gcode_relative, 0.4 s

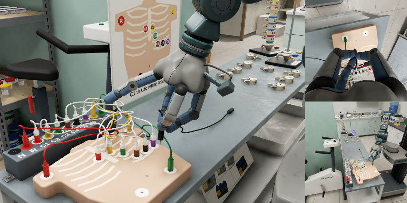R 396 173 163, 28 19 -94, 75 57 34, 116, tips 0 -16 158, 10 0 154, 0 119 142, -10 0 154. Base. Camera 35 651 459, 58 -72 -39, -78 -63 0

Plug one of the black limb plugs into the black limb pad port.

G91 G1 X-9.1 Y64.0 Z-23.7 A1.0 B-1.4 C1.0 S115.3
